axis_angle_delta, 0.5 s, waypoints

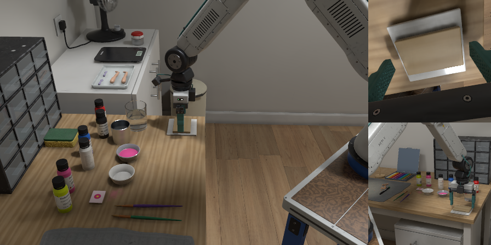R 811 151 787, 0 0 -100, 70 -71 0, 105. Camera 66 821 1407, 62 -57 -53, -68 -74 0

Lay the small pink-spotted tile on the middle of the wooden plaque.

position: -2.4 9.2 3.9; gripper: 7.2
